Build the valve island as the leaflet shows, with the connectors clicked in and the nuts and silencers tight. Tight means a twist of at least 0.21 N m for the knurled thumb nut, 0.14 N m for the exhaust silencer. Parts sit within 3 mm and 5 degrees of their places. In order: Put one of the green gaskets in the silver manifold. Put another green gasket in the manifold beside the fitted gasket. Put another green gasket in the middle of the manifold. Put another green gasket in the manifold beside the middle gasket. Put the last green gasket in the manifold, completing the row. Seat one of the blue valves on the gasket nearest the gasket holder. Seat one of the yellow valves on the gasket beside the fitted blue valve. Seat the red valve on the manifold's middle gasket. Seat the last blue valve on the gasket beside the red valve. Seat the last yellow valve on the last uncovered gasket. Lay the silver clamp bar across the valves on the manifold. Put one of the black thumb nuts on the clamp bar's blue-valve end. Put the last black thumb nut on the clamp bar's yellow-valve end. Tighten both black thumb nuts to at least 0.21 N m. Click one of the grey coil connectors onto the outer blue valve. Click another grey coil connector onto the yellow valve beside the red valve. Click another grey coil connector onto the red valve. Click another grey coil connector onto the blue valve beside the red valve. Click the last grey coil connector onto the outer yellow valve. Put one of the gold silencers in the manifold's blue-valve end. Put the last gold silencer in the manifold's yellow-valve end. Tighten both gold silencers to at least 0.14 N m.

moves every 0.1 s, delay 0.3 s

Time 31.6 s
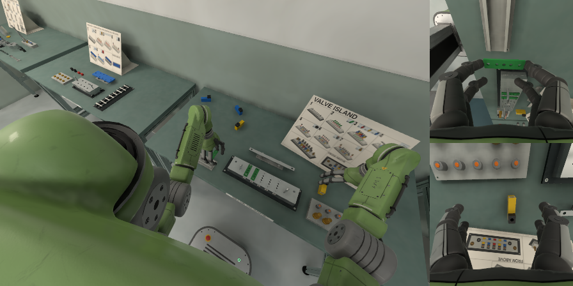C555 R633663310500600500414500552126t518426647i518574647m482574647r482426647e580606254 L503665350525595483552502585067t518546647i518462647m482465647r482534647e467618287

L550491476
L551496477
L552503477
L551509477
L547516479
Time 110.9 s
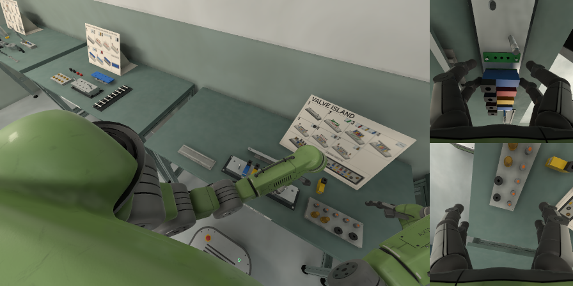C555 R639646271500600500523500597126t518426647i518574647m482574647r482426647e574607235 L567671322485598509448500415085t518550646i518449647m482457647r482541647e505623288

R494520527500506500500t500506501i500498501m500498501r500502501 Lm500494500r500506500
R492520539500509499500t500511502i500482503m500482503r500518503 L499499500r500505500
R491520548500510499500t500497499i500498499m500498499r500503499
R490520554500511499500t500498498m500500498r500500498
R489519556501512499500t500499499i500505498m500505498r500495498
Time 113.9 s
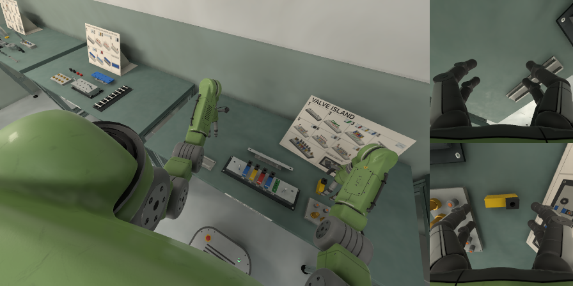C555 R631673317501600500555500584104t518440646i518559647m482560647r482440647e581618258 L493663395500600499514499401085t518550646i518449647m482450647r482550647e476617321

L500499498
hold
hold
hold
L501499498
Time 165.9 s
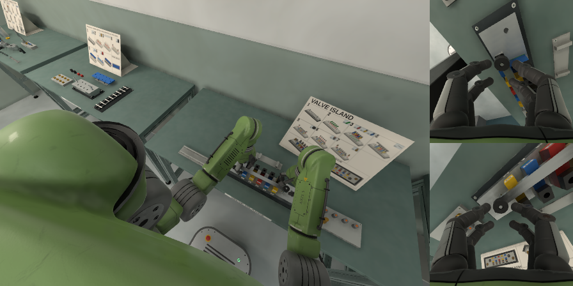C555 R581665313509599505454500589034t519475647i518525647m482523646r482477646e554626240 L532665337507599492580500561035t518526647i518475647m482477646r482523646e477621287

R492500500501443500500 L500499506500444500500
R491499499501443500500 L498500507500443500500
R492499497500443500500 L497500506500443500500
R492499496500443500500 L496499506500443500500
R493500495500443500500 L495499505500443500500
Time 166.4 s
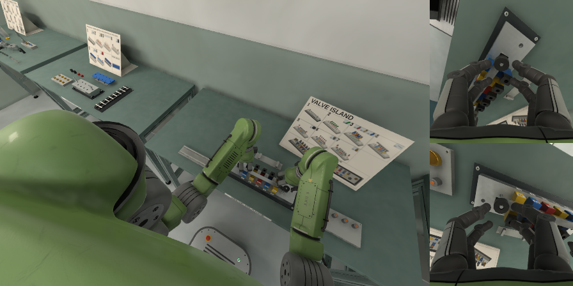C555 R578665316501599510400500507034t519475647i518525647m482525647r482475647e554624239 L534665341510599501490500599035t518526647i518475647m482475647r482525646e477628287

R494500494501443500500 L493500504500444500500
R496500493500443500500 L492500502500443500500
R497499492500443500500e501493503 L492500500500443500500e503499502
R499499491500443500500 L492499499500443500500
R500499491501443500500 L492499498500444500500
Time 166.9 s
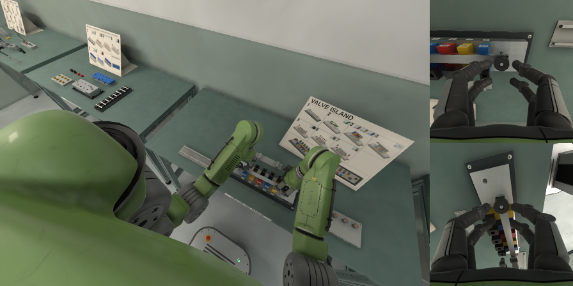C555 R574665314491599506442500418034t519475647i518525647m482525647r482475647e554619239 L531665344505599509410500543035t518526647i518475647m482475647r482525646e478632287

R501500492500443500500 L493500496500444500500
R502499493500442500500 L493500495500444500500
R504499493500443500500 L494501494500450500500
R505500494501444500500e499495501 L496502495500459500500
R505501495501450500500e499499501 L498502496500476500500
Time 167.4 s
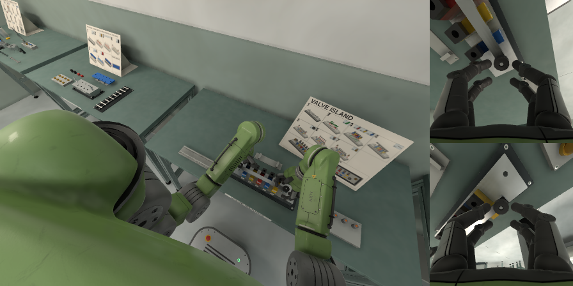C555 R574665310490599496540500408034t519475647i518525647m482525647r482475647e554614240 L527665344495599509416500446035t518526647i518475647m482475647r482525646e480632288

R505503497500459499500 L499500498500491500500
R503502498500475499500
hold
L499500499
hold
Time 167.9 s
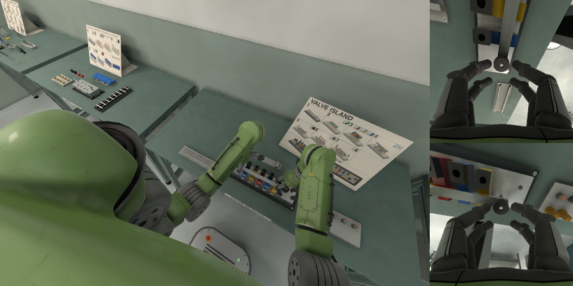C555 R577666307498599490597500476034t519475647i518525647m482525647r482475647e554610240 L526667342490599504461500408035t518526647i518475647m482475647r482525646e480630288

Rt500504500i500497500m500497500r500503500 Lt500496499i500503500m500503500r500498500
Rt500506500i500495500m500495500r500505500 L500499499500501500500t500494499i500505500m500505500r500495500
R500499499499501501500t500506500i500495500m500494500r500505500 L500499500t500494500i500505500m500505500
Rt500505500i500495500m500494500r500505500 L500499500500501500500t500495500i500505500m500505500r500495500
R500499499500501500500t500503499i500497499m500497499r500503499 Lt500499500i500502500m500502500r500499500
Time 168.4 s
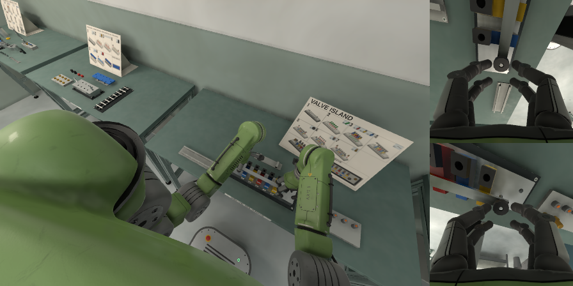C555 R577667307499600490599500484031t519477647i518524647m482523647r482476647e554610240 L525667342490599504460500408031t518524647i518477647m482476647r482524646e480630288

Rt500508496i500490496m500491496r500509496 Lt500495497i500508497m500508497r500493497
R499500499500502500500t500513494i500483493m500485493r500515493 L499500499500502500500t500489495i500516494m500514494r500486494
R498500500500513500500t500514494i500483493m500486494r500515494 L500500501500514500500t500486495i500520492m500517493r500483493
R496499501500528500500i500482493 L501499502500528500500
R495499502500542500500t500515495i500481493m500494498 L503499503500542500500t500486496r500493498
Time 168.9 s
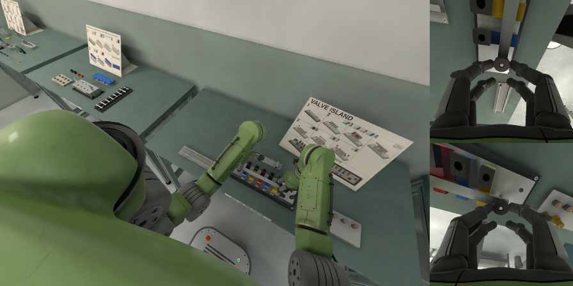C555 R577667307498599489599500483022t519481647i518519646m482514644r482486644e554610240 L526667342490599504459500409024t518520646i518480646m482485645r482516645e480630288

R494499503500551499500r500505498 L505499504500551500500t500487495i500520492
R494499505500556499500 L506499503500556500500
R495499506500557500500 L507499501500556499500
R497499506500557500500t500513495i500483494m500497499r500503499 L507499500500556499500
R499499506500557500500t500511496i500484494m500498499r500502500 L507499498500557500500i500519492m500505498r500496498
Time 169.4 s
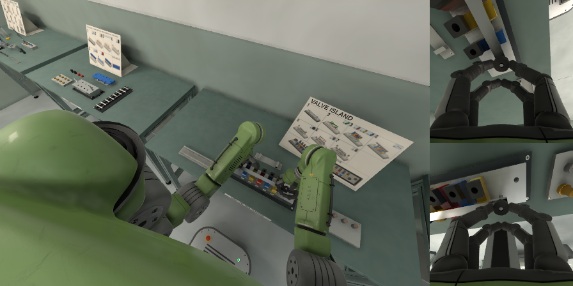C555 R574667308492599492568500427021t518481647i518518646m482506642r482494641e554613241 L527667344495599509412499453022t519519646i518481646m482494642r482506642e479630287

R500499507500557500500t500510496i500486495m500500501r500500501 L507499497500557500500
R502499506500558500500t500509497i500487496m500501501r500499501 L506499495500557500500
R503499506500557499500t500508497i500488496m500502500 L505499494500556499500
R504500505500557499500t500507497i500489496m500502500r500498500 L504499493500557499500
R505499504500557500500t501506498i500490497m500503501r500497501 L502499492500557500500
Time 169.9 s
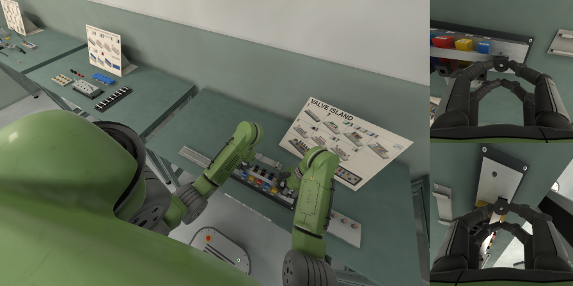C555 R573667312489599503473500404021t518482647i518519646m482507643r482493643e555622240 L532667344505600509413500550022t518518646i518481646m482494642r482506642e478629286

R506499503500557500500 L501499491500557500500
R507500501499557500500t500509497i499487496m500498500r500502500 L500499491500557500500
R507500500499557500500t500510497i499486495m500496499r500504499 L498499492500556500500
R507499498500558500500t500509497m500497499r500503499 L496499492500557500500
R507499497500557499500i499488496m500500499r500500499 L495499492500557500500
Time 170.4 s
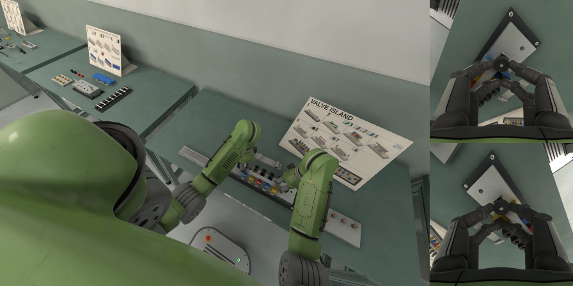C555 R576667315497599510404500473022t519481647i518520647m482510644r482490644e554628240 L534667340510599500497500600022t518519646i518481646m482494642r482506642e476626286

R506499496500556499500t500507498i499490497m500502501r500497501 L494499494500556500500
R505500494500557500500t500505498i499491497m500504501r500496501 L492499495500557500500
R504500493500557500500i499492497 L492499496500557500500
R503499493499557500500i499492497m500503501 L492499498500557500500i500520493m500506498r500494498
R502499492499557500500t500507498i499488497m500499500r500501500e501500505 L491499500500557500500e501478500
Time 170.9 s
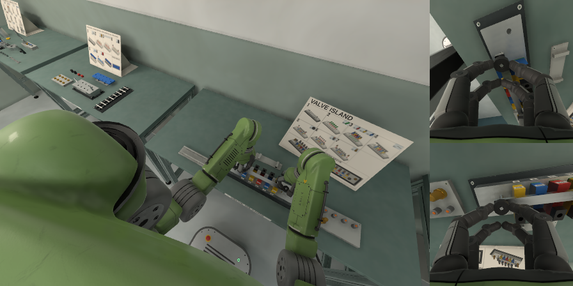C555 R580667314507599508427500568022t518481647i518520647m482508643r482491643e554632241 L532667337506599491584500555022t518519646i518481646m482494642r482506642e477620286

R500499492500557500500t500511497i499484495m500494498r500506498 L491499501500556499500
R498499492500557500500t500512496i499482494m500492497r500508497 L493499502500550499500
R497500492500555500500i499484494m500495498r500505498 L495499502501541500500t500487495i500517493m500505498r500496498
R497500493500550500500t500509496i499489495m500501500r500499500 L497499501501524500500t500488496m500504498r500497498
R496499495500541500500t501507497i499492497m500504501r500496501 L499499500500509500500i500516494e501510501
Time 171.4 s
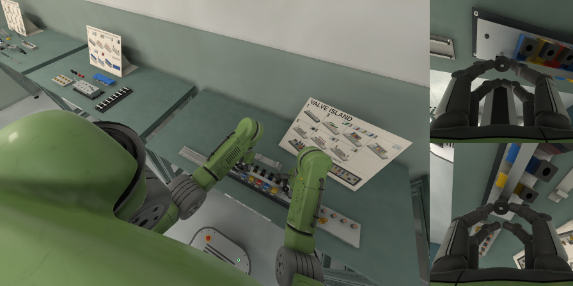C555 R582668310510599498521500598022t518481647i518519646m482508643r482492643e554634243 L528668336496599490591499459022t518519646i518482646m482494642r482506642e477611287

R497499497500524500500t501505498i499494498m500506502r500494502 Lm500503499r500497499
R499499498500509500500t500507498i499492497m500503501r500497501 Lt500488496i500515494r500497499
R500499499t500510497i499487496m500496499r500503499
Rt500513495i499483493m500491496r500509496 Lt500489496m500502499r500498499
Rt500510496i499487495m500494497r500506497 Lt500492497i500511496
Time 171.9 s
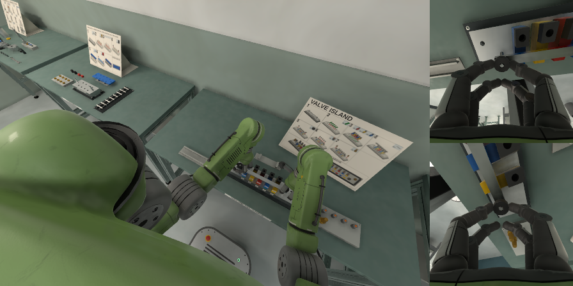C555 R580667308506599492578500563022t519481647i518519646m482511644r482489644e555629243 L527667337493599492575500434022t518519646i518482646m482494642r482507642e478612287

Rt500503499i500496499m500502501r500499501 Lt500497499i500504499m500501500r500499500
R500498499500498500500t500499500i500501500m500505502r500495502 L500498499500498500500t500501500i500499500m500499500r500501500
R501496500500487500500t500498500i500502500m500506502r500494502 L501496498500487500500t500501500i500499500
R502495502500473500500t500498500i500502500m500505501r500495501 L503495497501473500500t500502500i500499500m500498500r500502500
R503496504500458500500t500498500i500502500m500505501r500495501 L504496497501458500500t500502500i500498500m500497500r500503500
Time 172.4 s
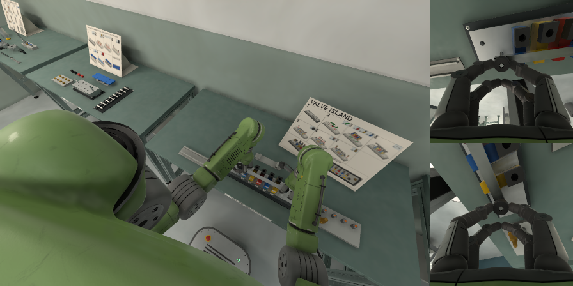C555 R580667308506599492578500563023t518480647i518519646m482508643r482492642e555629243 L527667337493599492575500434023t518520646i518481647m482493643r482507643e478612287

R502498505500448500500t500496500i500505500m500508501r500492501 L506499497500449500500t500505500i500495500m500492501r500508501
R501499506501444500500i500505500m500509501r500491501 L507500498500444500500t500503500i500496500m500487503r500512503
R500500507501443500500t500498500i500503500m500508502r500492502 L507500499500443500500m500488503r500512503
R499500507500443500500m500506501 L507499501500444500500m500491503r500509503
R498500507500443500500m500504501r500497501 L506500503500443500500m500495501
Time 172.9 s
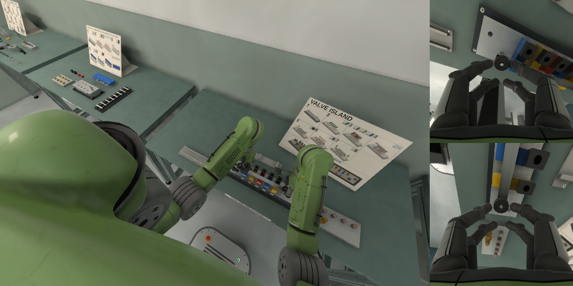C555 R582666310510599497524501597032t518476647i518524646m482517645r482483645e554628242 L529666336499599490600500493032t518524647i518476647m482488643r482513643e478615287

R496500506500443500500r500498501 L505500505500443500500m500497501r500503501
R494499504501443500500 L504500505500443500500m500498500
R493498503501443501500 L503499506500444500500
R493500502500443500500 L502499506500443500500
R493500501500443500500 L500500507500443500500
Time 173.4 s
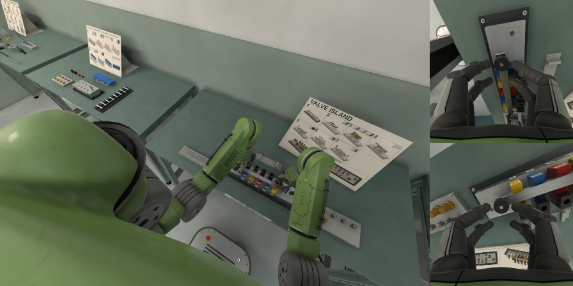C555 R581666314507600507429500570035t518475647i518525646m482524646r482476647e554627240 L533666338508599494558500581034t518525647i518475647m482476647r482524647e477623287

R491500499500443500500 L499500507500443500500
R492499498501442500500 L497500506500443500500
R492499496501443500500 L496499505500444500500
R493499494500443501500 L494499505500443500500
R494499493500443501500 L493500504500443500500
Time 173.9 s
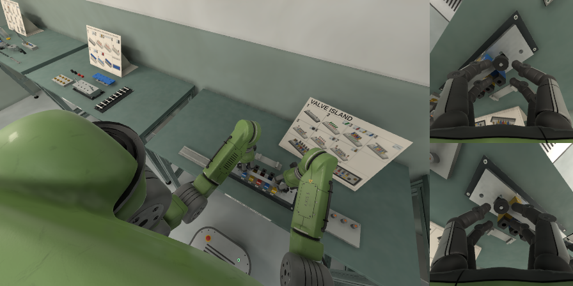C555 R577666315498600510403500476035t518475647i518525646m482525646r482475647e554624239 L533666342510599504461500592034t518525647i518475647m482475646r482524647e477629287

R496499493500443500500 L493500502500444500500
R497499492501443500500 L492500500500444500500
R498500491501443500500 L492499499500443500500
R500500491500442500500 L492500498500443500500
R502499492500442500500 L493499496500443500500
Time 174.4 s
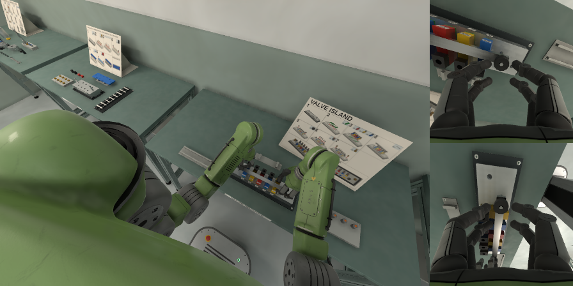C555 R574666313490599503471499404035t519475647i518525646m482525646r482475647e554619239 L530666344502599510401500516034t518525647i518475647m482475646r482524647e478632287

R503499493500443500500 L493500495500445501500
R504499494500443500500 L495501495500451500500
R505500494500443500500e500495502 L496504494500459500500
R505502495500450500500 L497503496500476500500
R505503497501459500500 L499500498500491500500
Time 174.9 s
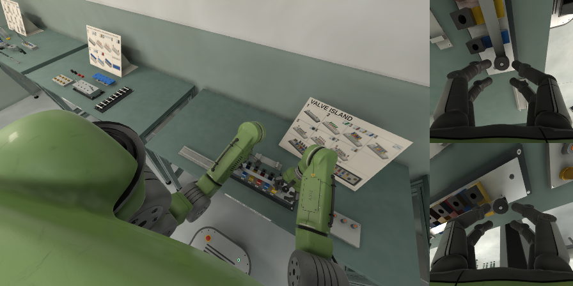C555 R574666308492599493567500426035t518475647i518525646m482525646r482475647e554612240 L526667343492599507434500425034t518525647i518475647m482475646r482524647e480632288

R503502498500475500500
R501500499
L499500499
hold
Rt500504499i500498500m500498500r500503499 Lt500497500i500504500m500502500r500497500
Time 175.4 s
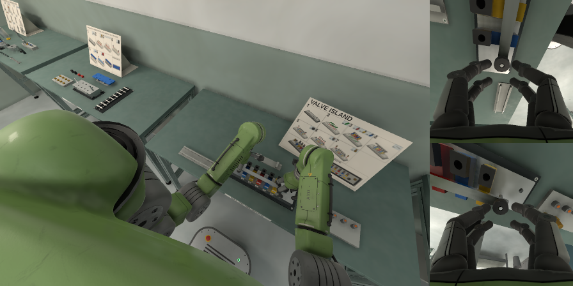C555 R577668307499599489599500486035t518475647i518525646m482525646r482475647e554609240 L526668342491599504459500409034t518525647i518475647m482475646r482524647e480631288

Rt500506499i500496500m500496500r500506499 L499499499500501500500t500495500i500506500m500505500r500495500
R499500499501501500500t500506500i500496500r500505500 Lt500495500r500495500
Rt500504500i500496500m500496500r500504500 Lt500495500i500505500m500505500r500495500
Rt500499500i500496500m500496500r500503500 Lt500499500i500503499m500501500r500499500
Ri500495500m500496500 L500500500t500495498i500510496m500507497r500492497
R500499499500503500500t500506498i500494498m500495498r500506498 L500500500500503500500t500490496i500518493m500514495r500486494
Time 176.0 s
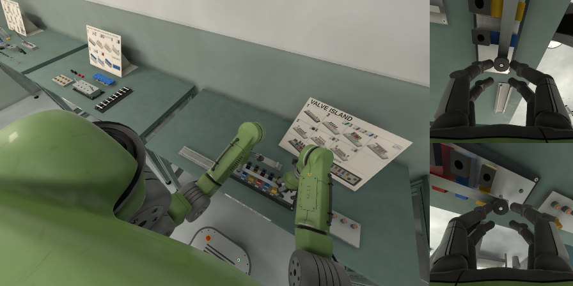C555 R577668307499599490599500486027t518479647i518522646m482522646r482480646e554609240 L525668342491599504458500409026t518521647i518479647m482479646r482521647e480631288

R498499500500514500500t500512496i500487495m500489495r500513495 L500500501500514500500t500486495i500521492m500517493r500482493
R495499500500528500500t500515495i500484493m500486494r500515494 L501499502500528500500r500488495
R494499502500542500500 L503499503500542500500t500485494i500521492m500507497r500493497
R494499503500551500500i500483493m500494498r500506498 L505499503500551500500t500486495r500494498
R494499504500556500500t500514495i500482493m500495498r500505498 L506499503500556500500i500521492m500506498r500495498
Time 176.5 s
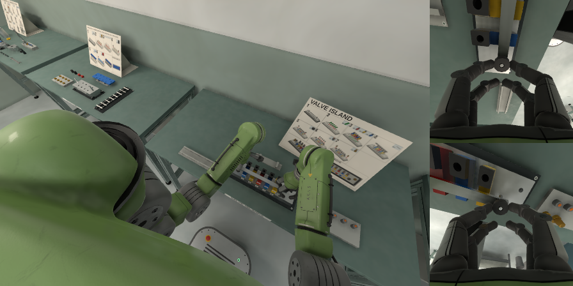C555 R577668307498599490597500477023t518480646i518519646m482514644r482487644e554610240 L526668342491599505451500413022t519519646i518482646m482492642r482507642e480631288

R495499505500557500500t500515495i500481493m500494498r500506498 L507499501500557499500
R497499506500557500500 L507499500500557499500t500488496i500519493m500504499r500496499
R498499506500557500500 L507499498500556500500t500489496i500518494m500503499r500497499
R500499506500557500500t500513495i500483493m500496498r500505498 L506499497500556500500i500517494m500502499r500498499
R501499506500557500500t500512496i500485495m500498499r500503499 L506499495500557500500t500491497i500516495m500501500r500499500
